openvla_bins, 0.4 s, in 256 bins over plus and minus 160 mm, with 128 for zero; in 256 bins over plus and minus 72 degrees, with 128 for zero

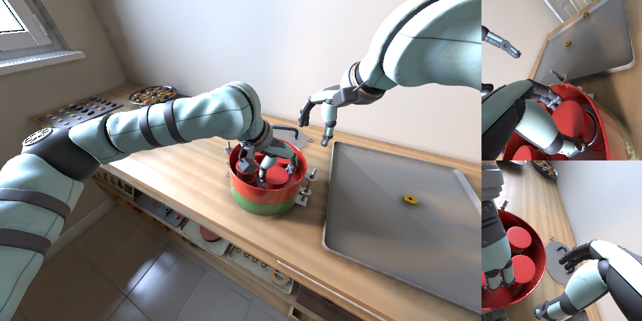R 163 -66 372, 2 72 69, -30 -66 69, 66, tips 13 0 104, 18 78 105, 3 79 105. L 85 35 396, 2 72 69, -95 22 -21, 52, tips 13 -7 104, 17 -72 105, 4 -72 105. Base. Head 4 29. Camera 414, -2 -72 -69

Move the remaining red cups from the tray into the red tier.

128 128 128 128 128 128 208 128 128 128 128 128 128 128 128 128 128 130 131 128 128 128 119 128 128 128 128 128 128 128 128 128 128 128 128 128 128
